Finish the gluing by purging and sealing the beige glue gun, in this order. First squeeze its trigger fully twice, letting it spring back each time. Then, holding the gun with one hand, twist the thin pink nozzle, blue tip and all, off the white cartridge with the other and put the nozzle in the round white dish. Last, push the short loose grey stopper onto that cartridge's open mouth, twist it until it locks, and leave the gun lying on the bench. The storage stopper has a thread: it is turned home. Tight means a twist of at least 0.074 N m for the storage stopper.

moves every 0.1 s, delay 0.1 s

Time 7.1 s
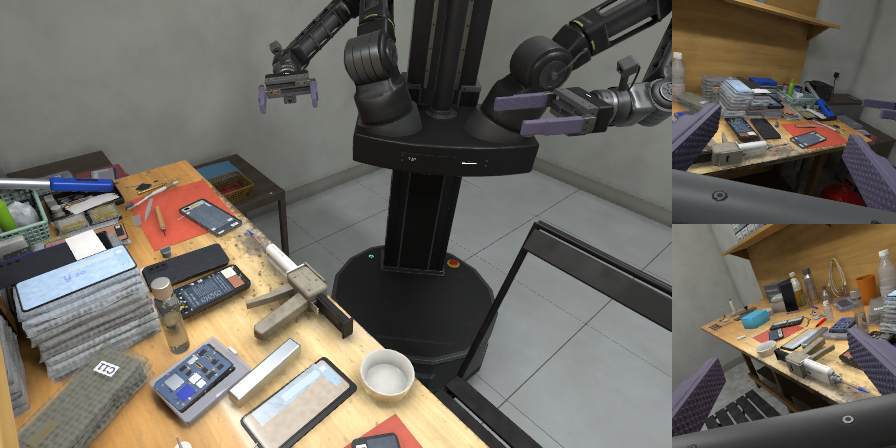C535 R477586492509507401401510491110e533533589 L581568435400507493494502600110e686521501

hold
L500500499
L501500496499499498500
L502501491498498496500
L502502485497496494500
L503502479496495491500
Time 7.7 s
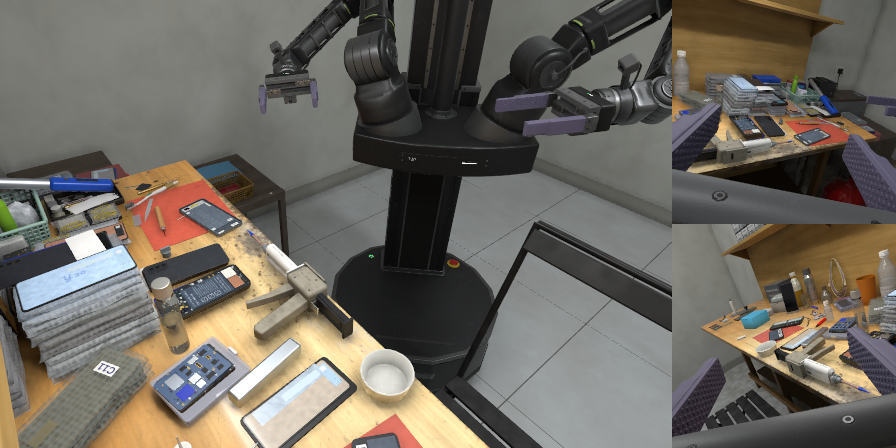C535 R477586492509507401401510491110e533533589 L582569432401511491491504600110e685518501

L505501474495494489500
R499500499 L506500469493493487500
L505498465492492485500
L504495461491491484500e473475499
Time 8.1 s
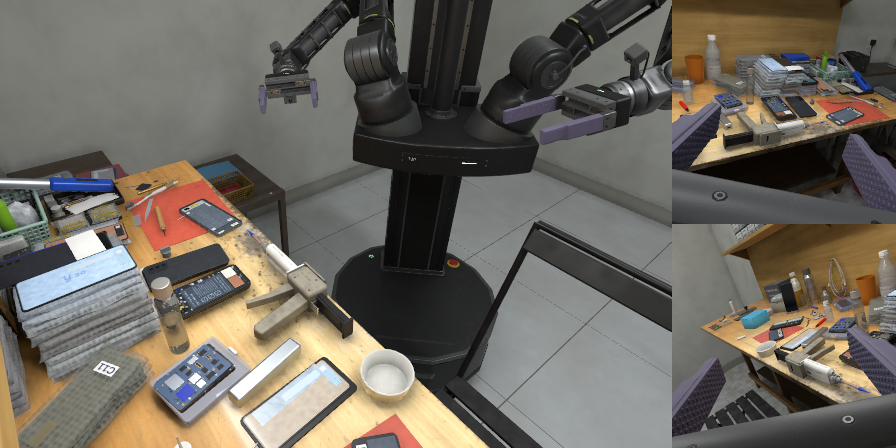C535 R477586492509507401401510491110e533533589 L584569422405524482485514598110e680512502

L502493457490491483500e468473497
L498490455489491482500e465475494
L492488454488492482500e462477492
L484487455488492483500e459479489
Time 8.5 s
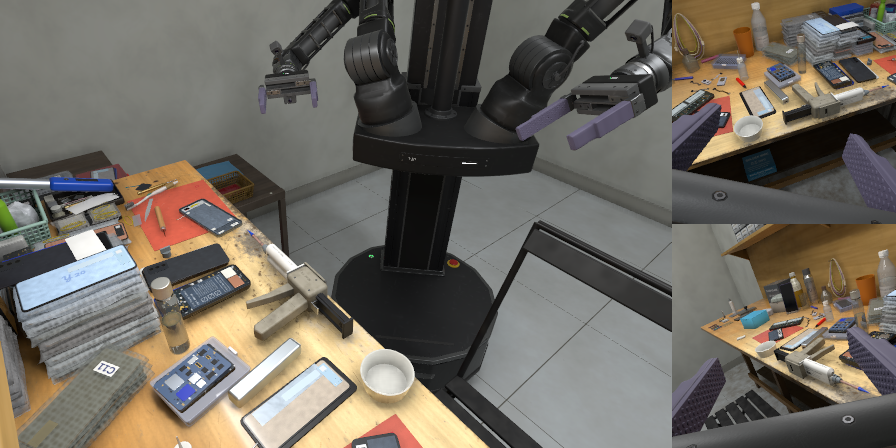C535 R477586492509507401401510491110e533533589 L584565401419546463479536591110e661498499

L475487456488493484500e456481486
L466490458488494485500e454485482
L455494461489495486500e452490478
L445500466490497489500e451495474
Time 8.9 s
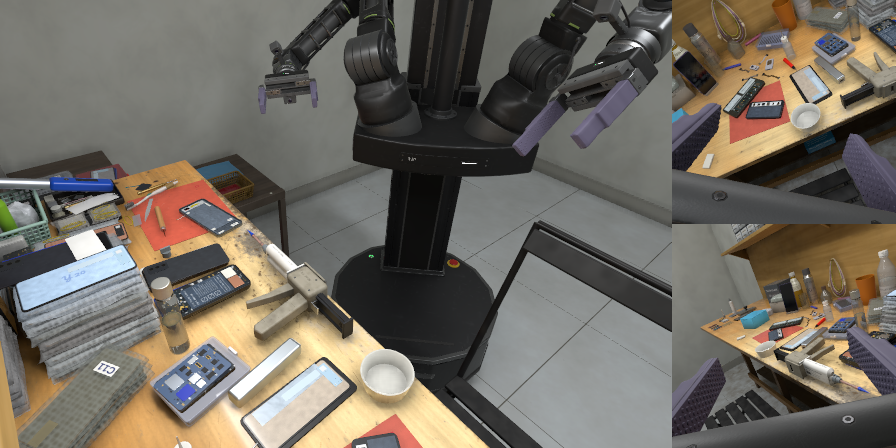C535 R477586492509507401401510491110e533533589 L574561385434555450482553583110e646493493

L436508473491499492500e451501471
L430517479492499494500e453507469
L425525486494500497500e455513466
L422532494e458518464
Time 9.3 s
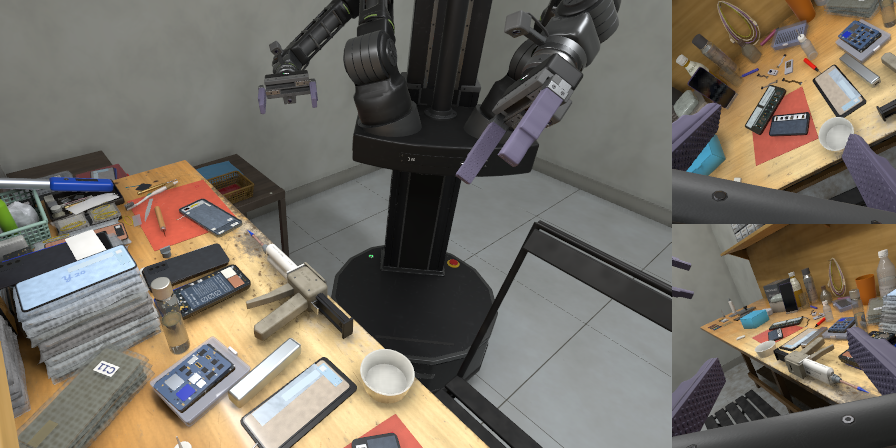C535 R477586492509507401401510491110e533533589 L547565372443557441488565575110e624493480

L424538502500499503500
L426541508503498506500
L432542512505498508500
L438541516507497509500
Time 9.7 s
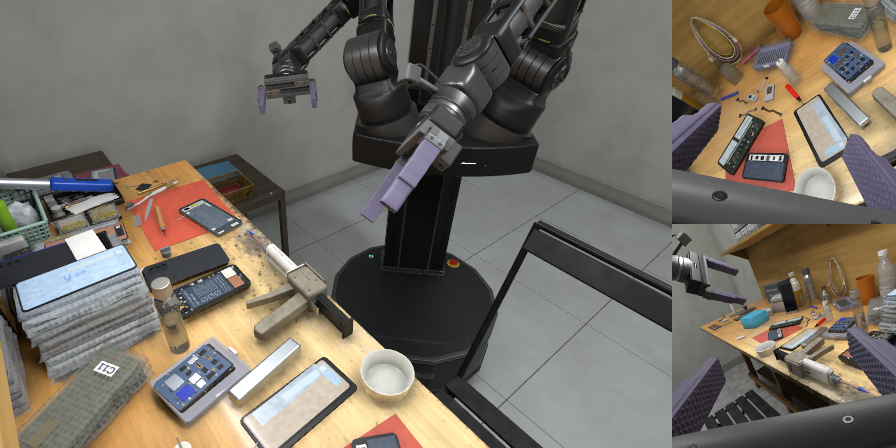C535 R476586492509507401401510491110e533533589 L509584373441556441485564576110e602507461

L446539516509494510500e479539468
L452537517511492511500e484542469
L462534515512491512500e489542471
L469530514513490512500e492541475
